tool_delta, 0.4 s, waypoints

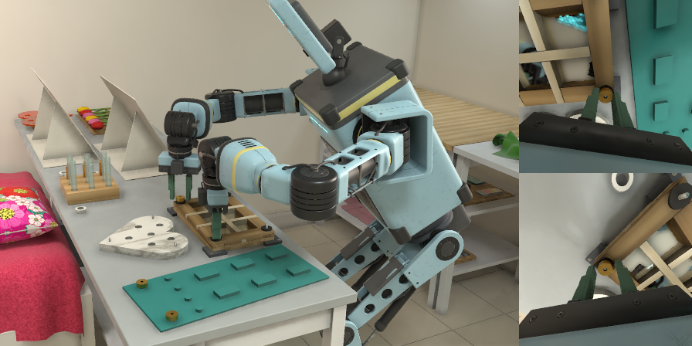R -204 672 1660, -1 100 0, 99 1 -11, 35. L -88 674 1430, 0 100 0, 14 0 -99, 23. Base. Camera 727, 1 34 94, 100 -3 0

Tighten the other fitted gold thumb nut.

R500500500500500472500 L500500500500500501477 B500500500
